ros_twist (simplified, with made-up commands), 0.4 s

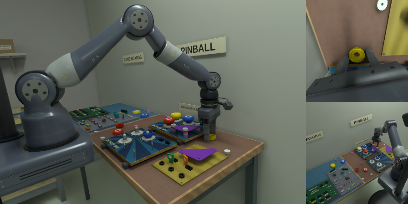R 596 -215 5, 0 0 -100, -97 -25 0, 53. Base. Camera 8 -665 312, 56 80 -21, 80 -59 -9

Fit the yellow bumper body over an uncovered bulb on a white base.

twist: {linear: {x: -0.001, y: 0.000, z: -0.004}, angular: {x: 0.00, y: 0.01, z: 0.00}}
gripper: {position: 0.034}
cmd_vel: {linear: {x: 0.000, y: 0.000}, angular: {z: 0.000}}
